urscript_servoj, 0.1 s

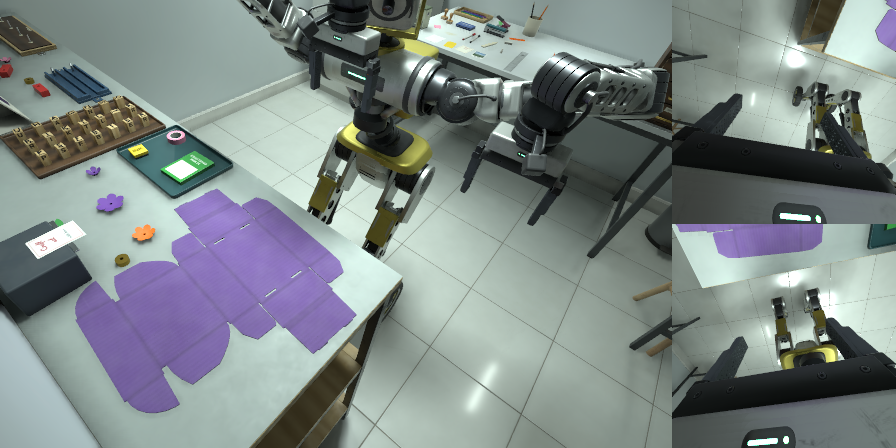R joints 131 6 -83 93 -48 97 -87, 276 51 277, 0 0 -100, 0 -100 0, 110. L joints 27 113 -3 117 121 -103 25, 277 397 213, 0 0 -100, 0 -100 0, 110. Torso joints 325. Base. Camera 840 419 618, -59 -36 -72, -59 80 9
servoj([2.2922, 0.1046, -1.4497, 1.6265, -0.8362, 1.6927, -1.5268]) # right
rq_move(0) # right
servoj([0.4791, 1.9660, -0.0467, 2.0445, 2.1054, -1.7931, 0.4284]) # left
rq_move(0) # left
set_torso([0.325])
set_base([0.000, 0.000, 0.0000])

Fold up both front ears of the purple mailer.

servoj([2.2959, 0.1032, -1.4476, 1.6291, -0.8346, 1.6920, -1.5224]) # right
servoj([0.4964, 1.9646, -0.0582, 2.0483, 2.1053, -1.7959, 0.4283]) # left
set_base([0.019, 0.000, -0.0016])
